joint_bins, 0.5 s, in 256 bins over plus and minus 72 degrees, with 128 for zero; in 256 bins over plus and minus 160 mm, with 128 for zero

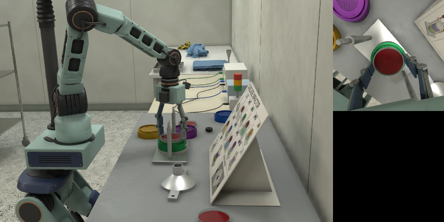R joints 62 29 83 125 -36 56 -20, 388 45 940, 0 -1 -100, 89 -46 1, 86. Torso joints 305. Base. Camera 532 -1381 1442, -11 95 -28, 99 10 -4

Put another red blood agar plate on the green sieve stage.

127 128 127 128 128 127 128 145 128 128 128 128
